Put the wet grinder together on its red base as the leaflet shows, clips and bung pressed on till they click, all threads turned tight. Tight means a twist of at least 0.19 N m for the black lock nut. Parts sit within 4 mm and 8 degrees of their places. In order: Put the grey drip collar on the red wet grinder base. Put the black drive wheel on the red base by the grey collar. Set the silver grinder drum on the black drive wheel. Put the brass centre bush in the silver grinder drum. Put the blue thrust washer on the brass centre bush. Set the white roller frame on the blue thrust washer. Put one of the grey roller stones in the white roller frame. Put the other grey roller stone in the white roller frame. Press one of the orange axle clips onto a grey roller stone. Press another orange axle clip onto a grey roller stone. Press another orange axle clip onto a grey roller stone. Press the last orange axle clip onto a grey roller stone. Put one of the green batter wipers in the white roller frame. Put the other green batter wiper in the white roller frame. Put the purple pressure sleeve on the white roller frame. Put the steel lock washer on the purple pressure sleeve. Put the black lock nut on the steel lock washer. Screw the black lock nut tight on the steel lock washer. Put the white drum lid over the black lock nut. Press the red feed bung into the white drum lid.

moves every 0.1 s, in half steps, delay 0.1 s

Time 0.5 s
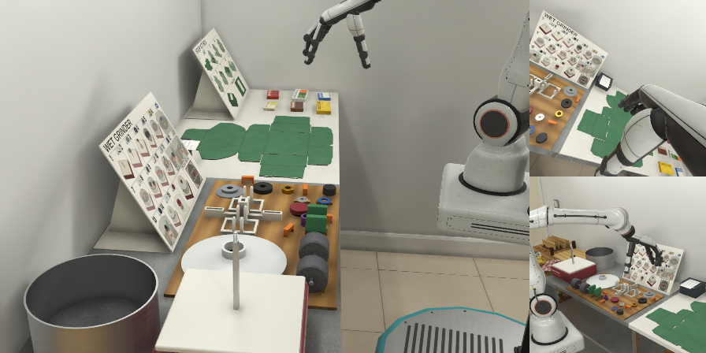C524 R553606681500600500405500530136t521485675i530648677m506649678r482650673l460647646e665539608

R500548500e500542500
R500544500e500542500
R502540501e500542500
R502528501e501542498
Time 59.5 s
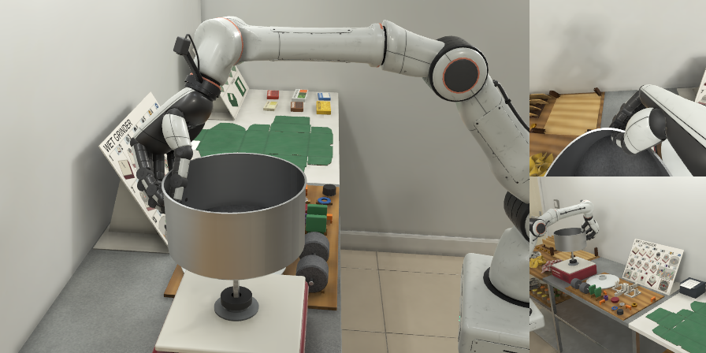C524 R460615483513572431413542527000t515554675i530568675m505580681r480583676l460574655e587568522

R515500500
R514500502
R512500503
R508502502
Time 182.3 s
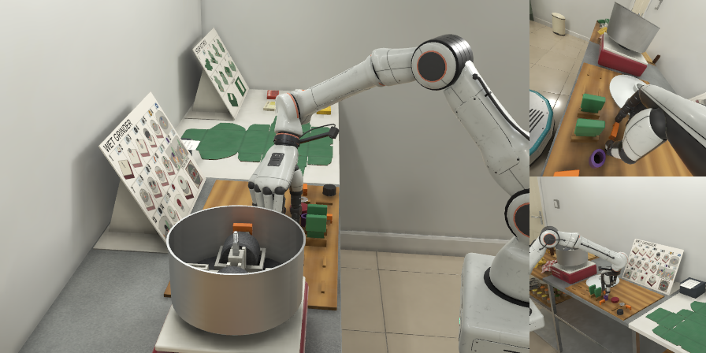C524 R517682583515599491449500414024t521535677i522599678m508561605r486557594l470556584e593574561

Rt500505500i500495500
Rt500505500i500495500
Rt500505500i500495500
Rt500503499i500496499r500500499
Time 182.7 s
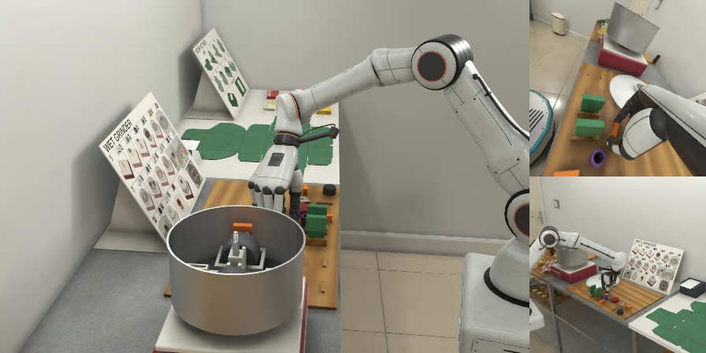C524 R517682583515599492449500414016t522541677i522595679m509561605r486557594l470556584e593574561

Rt501507498i501492498m500500497r500501497l500500498
Rt501512496i502488496m500500495r500500496l501501496
Ri501488497r500500496
Rt501513497i501488497m500500495r500500496l501501496
Rm500500496r500500496l501501497
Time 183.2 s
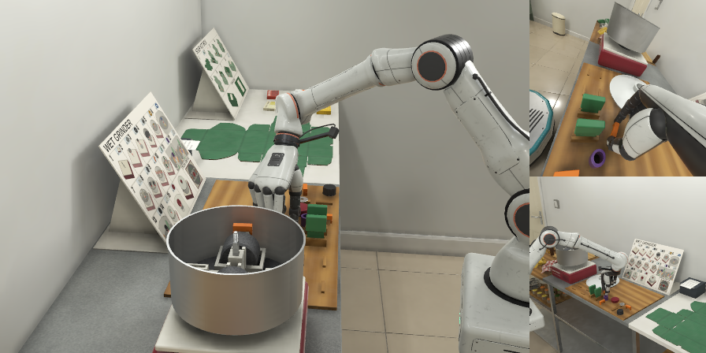C524 R517682583515599492449500414015t522542676i522594678m509562601r486557589l470557580e593574561

Rm500500496r500501496l501501497
Rm500500496r500501496l500501497
Rm500500496r500501496l500501497
R500488500m500500496r499501496l500501497
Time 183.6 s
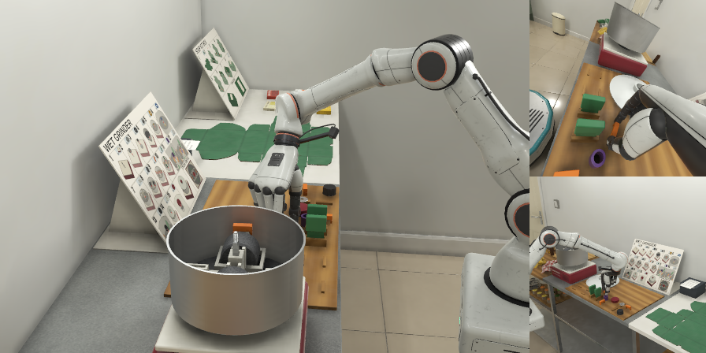C524 R517682583515599492449500414015t522542677i522594678m509562595r486558584l470558576e593574561

R500474500m500501496r499501497l500501497
R501452494500502500500
R499428482500506500500m500502498r500502498
R493414468500510500500
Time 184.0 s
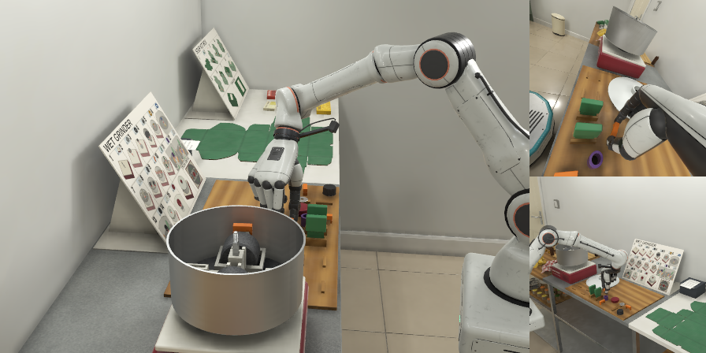C524 R517675582515599491448500414015t522542677i522594678m509563590r486559581l469559573e596570558

R490412451500516500500
R486416439500522500500
R484424429498524499500
R482428424498526499500
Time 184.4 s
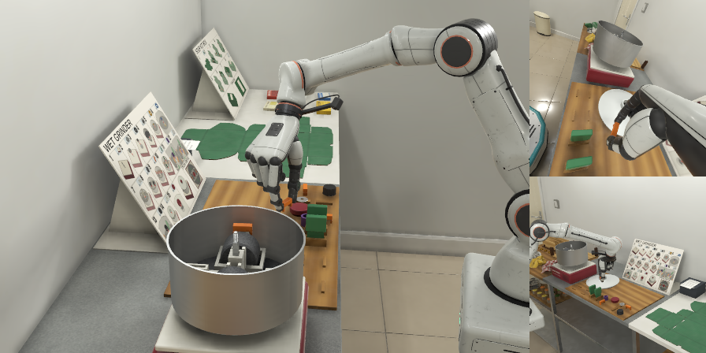C524 R514656571513599490437501422016t522542677i522594678m509564589r486560580l469559572e604562547

R480434418500528500500
R482438415499528502500
R481442412499530502500
R480446414499530502500
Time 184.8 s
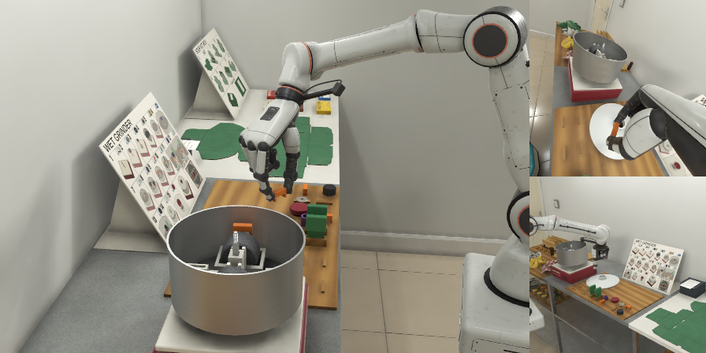C524 R509642552512598487422501437016t522542677i522594678m509564589r486560580l469559572e614555536

R480444409499530502500
R482446410499530502500
R481446412499530502500
R481448412501530503500
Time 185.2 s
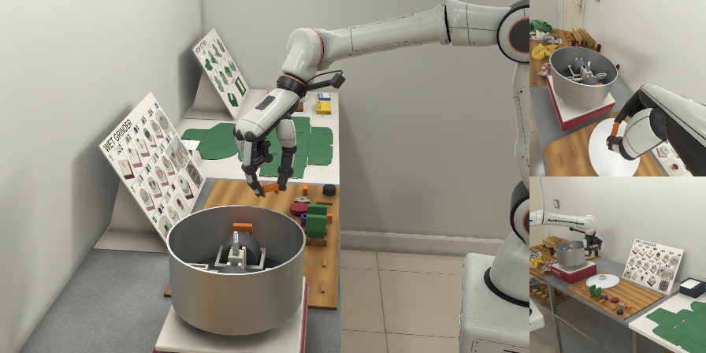C524 R504631533509598485410502457016t522542677i522594678m509564589r486560580l469559572e623551527

R479446411501530503500
R480450409498532504500
R478454408498532504500
R478460404501532503500
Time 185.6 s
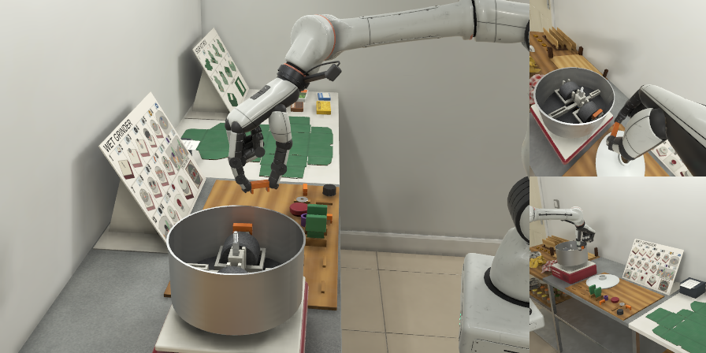C524 R498620513505598483402501480016t522542677i522594678m509564589r486560580l469559572e630550523

R476472403501534503500
R479494407499532502500
R482520419499528502500
R486548439499522502500
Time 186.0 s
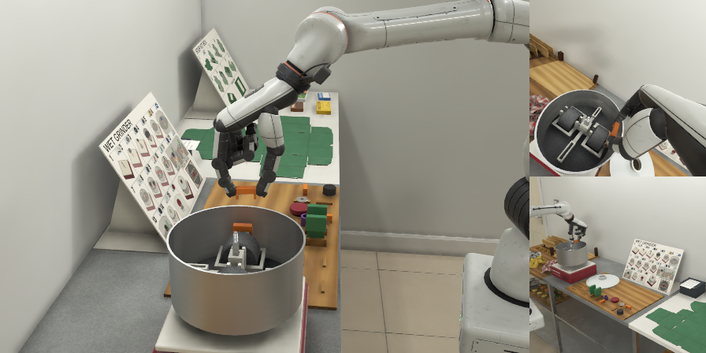C524 R492616492500599483400501504016t522542677i522594678m509564589r486560580l469559572e628551520

R493568464499512502500
R497568483499506502500
R500554496
R504528502t500512497i502487497r499501499
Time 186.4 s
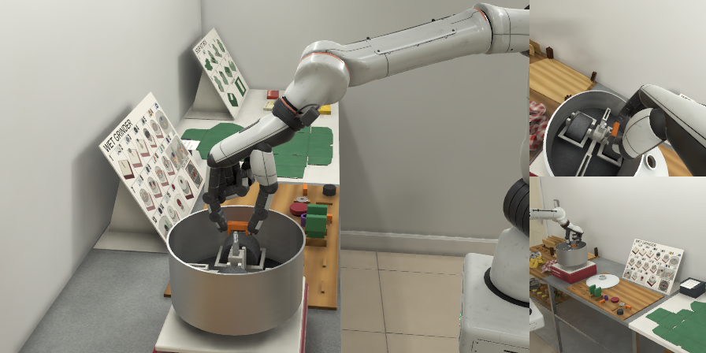C524 R490630484498599484401500513016t522542677i522594678m509564589r486560580l469559572e625551518

hold
hold
R501498503
hold
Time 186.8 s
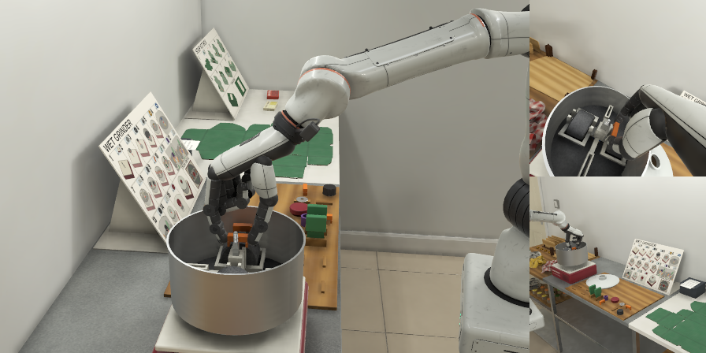C524 R490632485498599483401500513016t521542676i522594678m509564589r485561579l469559572e625551518

hold
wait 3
R504498502498500499500
hold
R504504502
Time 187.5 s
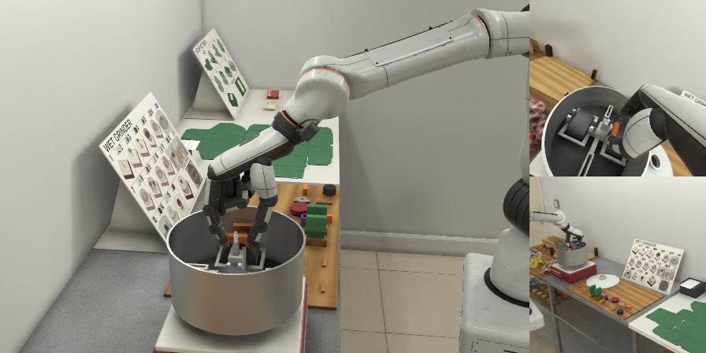C524 R491633485498598483401500513016t521542676i522594678m509564589r485561579l469559572e625551519

R502510501
R502512501
R502510501
R503506503
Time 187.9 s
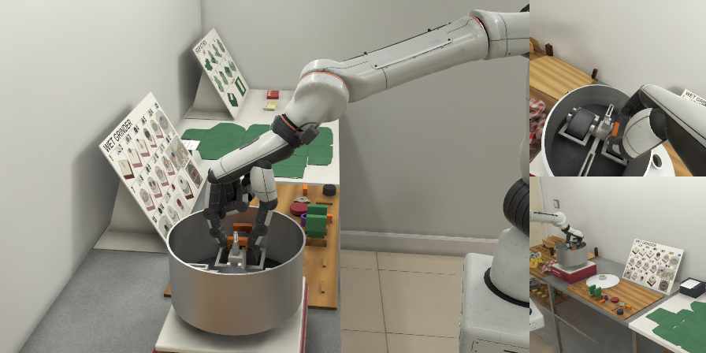C524 R491635484498598483401500513016t521542676i522594678m509564589r485561579l469559572e625551518

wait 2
R502498501
Rt502515496i502485496r500501500
R502504501t502523493i503477493
R502510501t502524493i503475493
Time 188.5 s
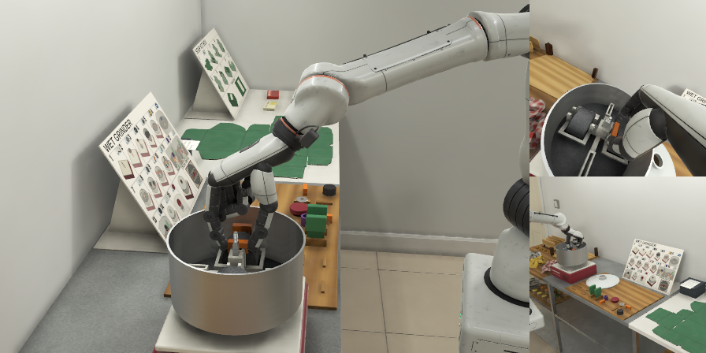C524 R491636485498598483401500513016t521542676i522594678m509564589r486561580l469559572e624551518

R502514501t502524493
R504518502
R504524502
R504528502
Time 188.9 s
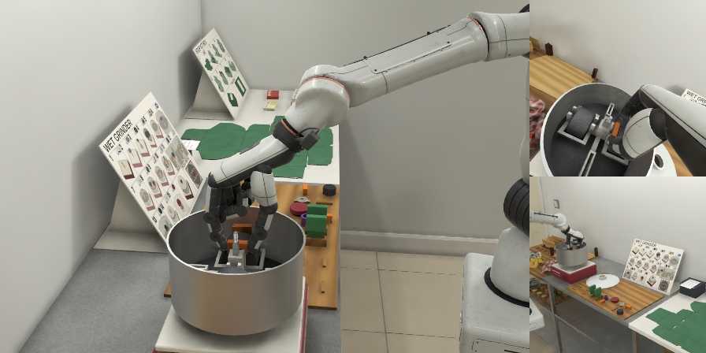C524 R490637485497598482401500513015t521542676i521593678m509564589r486561580l469559572e624551518

hold
hold
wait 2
R502516501
R502508501
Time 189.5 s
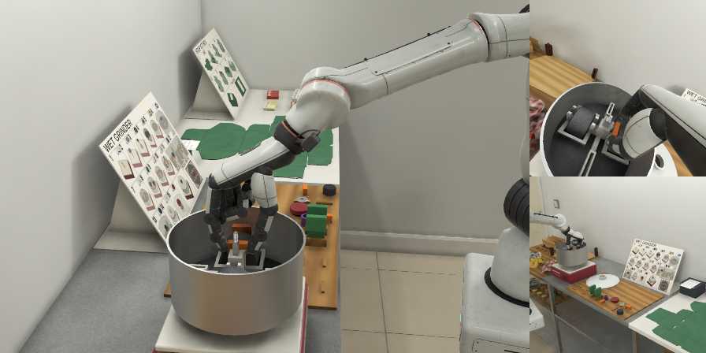C524 R490637485497598482401499513015t521542676i521593678m509564589r486561580l469559572e624551518

R504502502
R504496502
R502496501
R502496501
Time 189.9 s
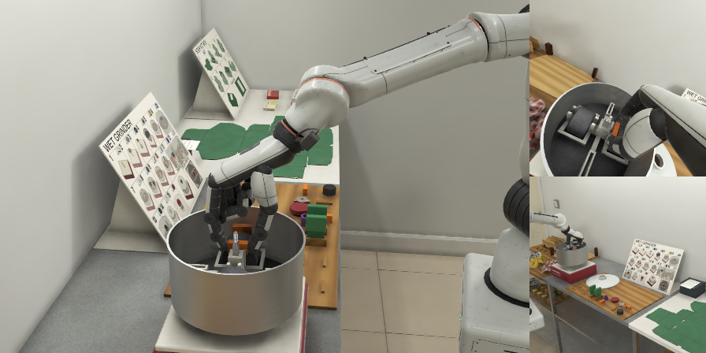C524 R491636485498598483401500513015t521542676i521593678m509564589r486561580l469559572e624551518

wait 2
Rt502518495i503482495m500500499
Rt501513497i502487497r500500499l500500499
R504496502t501510498i502490498
R504492502t500507498i501492498
